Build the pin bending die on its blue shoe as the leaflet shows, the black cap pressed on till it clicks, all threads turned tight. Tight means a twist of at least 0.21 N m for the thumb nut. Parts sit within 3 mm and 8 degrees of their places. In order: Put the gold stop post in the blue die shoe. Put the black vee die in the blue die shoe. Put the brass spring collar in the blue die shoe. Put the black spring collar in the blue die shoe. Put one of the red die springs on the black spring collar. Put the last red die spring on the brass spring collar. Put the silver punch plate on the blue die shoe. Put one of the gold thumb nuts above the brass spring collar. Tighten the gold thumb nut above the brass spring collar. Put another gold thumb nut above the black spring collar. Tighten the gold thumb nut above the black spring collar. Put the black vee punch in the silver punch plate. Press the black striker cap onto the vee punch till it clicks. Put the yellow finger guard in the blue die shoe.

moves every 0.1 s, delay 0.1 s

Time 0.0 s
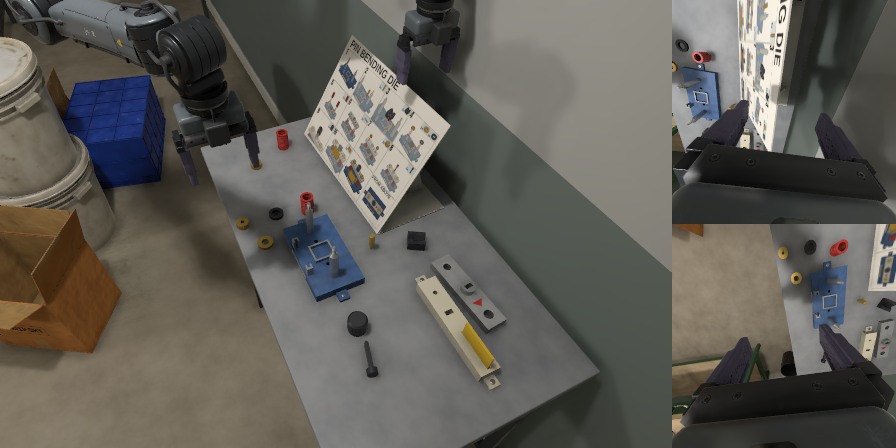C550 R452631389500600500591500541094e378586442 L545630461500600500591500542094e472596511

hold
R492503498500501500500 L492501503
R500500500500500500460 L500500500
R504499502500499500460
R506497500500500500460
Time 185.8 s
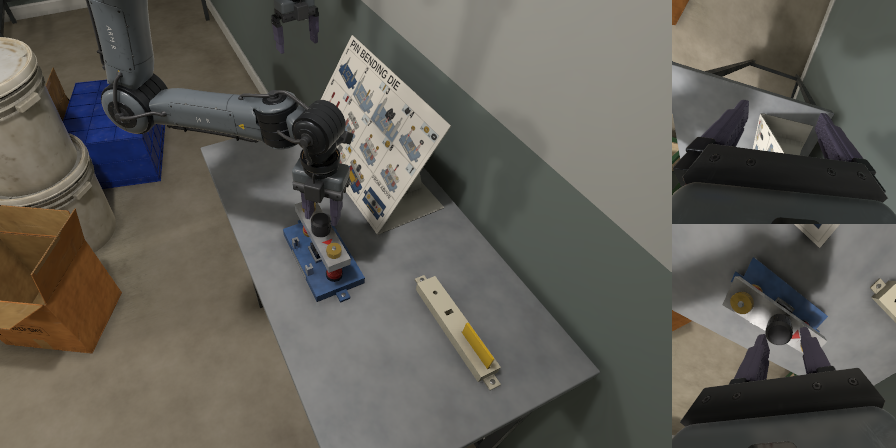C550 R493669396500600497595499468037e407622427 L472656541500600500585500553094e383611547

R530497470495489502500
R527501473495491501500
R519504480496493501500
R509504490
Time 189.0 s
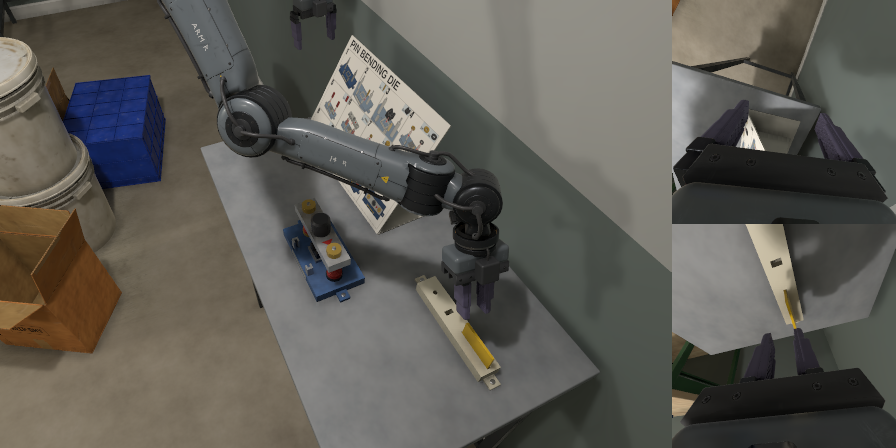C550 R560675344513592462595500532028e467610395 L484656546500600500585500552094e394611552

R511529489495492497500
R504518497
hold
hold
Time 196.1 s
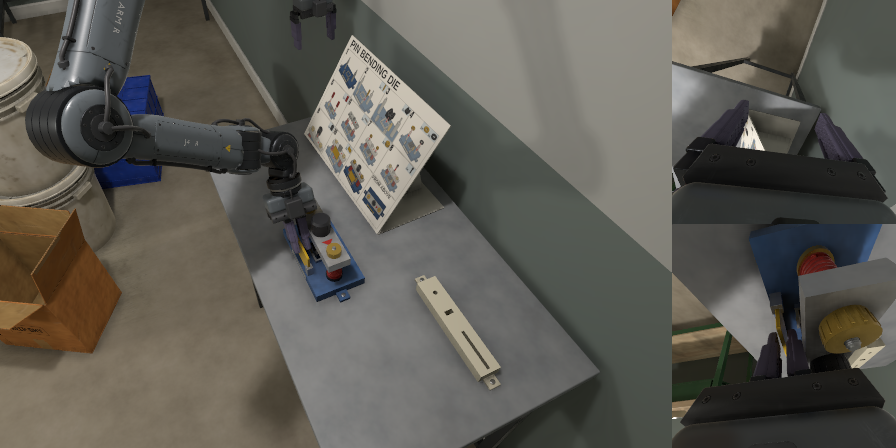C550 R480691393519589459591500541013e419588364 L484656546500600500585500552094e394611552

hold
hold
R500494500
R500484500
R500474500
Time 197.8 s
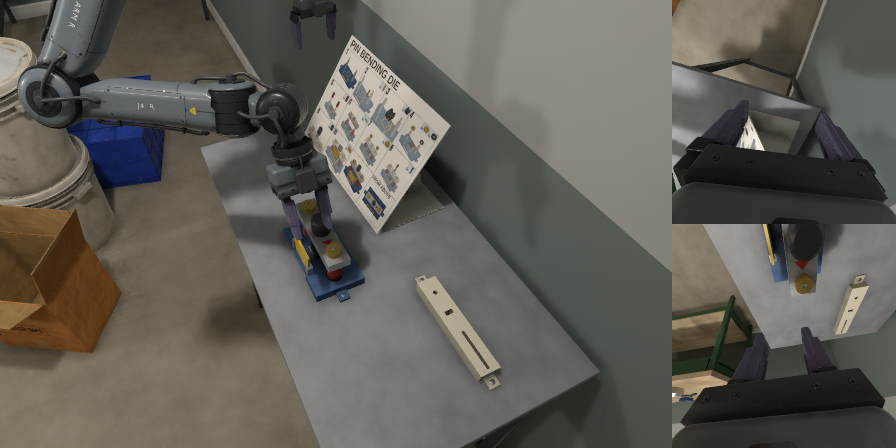C550 R489654374519589459591499542047e389606409 L484656546500600500585500552094e394611552

hold
hold
hold
hold
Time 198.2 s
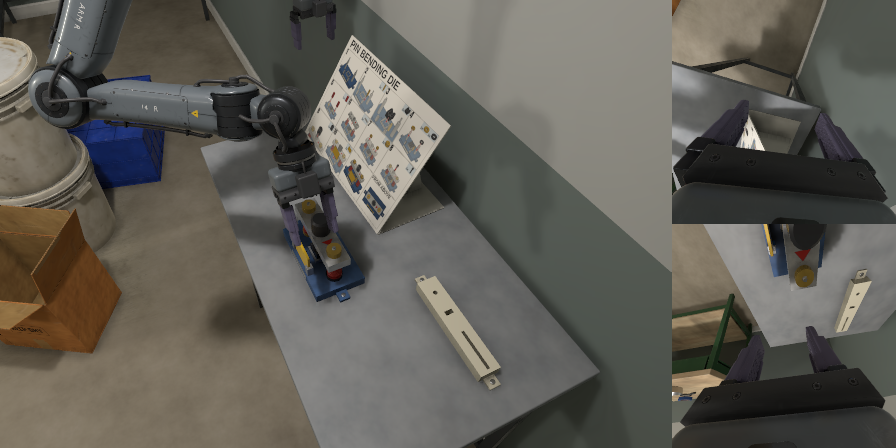C550 R490654372519589459591500542060e390607410 L484656546500600500585500552094e394611552

hold
hold
hold
hold
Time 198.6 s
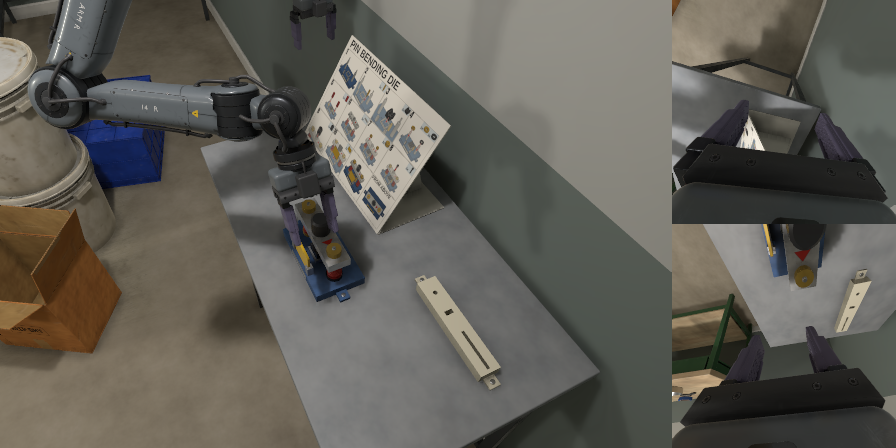C550 R490654372519589459591499542060e390607410 L484656546500600500585500552094e394611552

hold
hold
hold
hold
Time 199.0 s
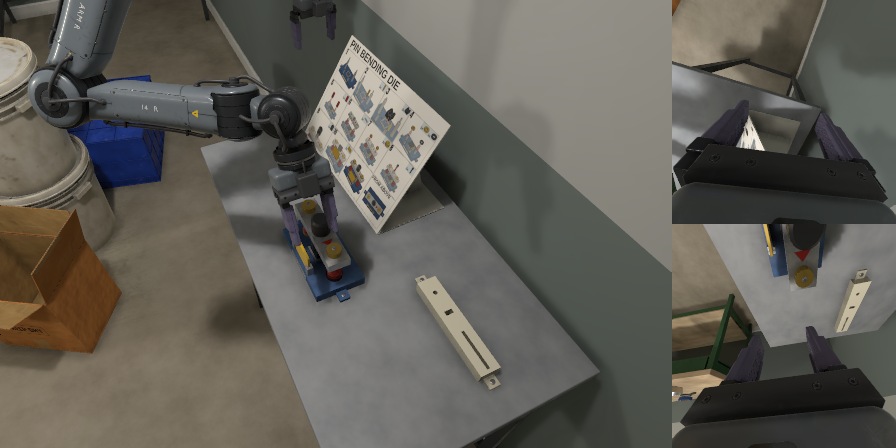C550 R490654372519589459591499542060e390607410 L484656546500600500585500552094e394611552

done
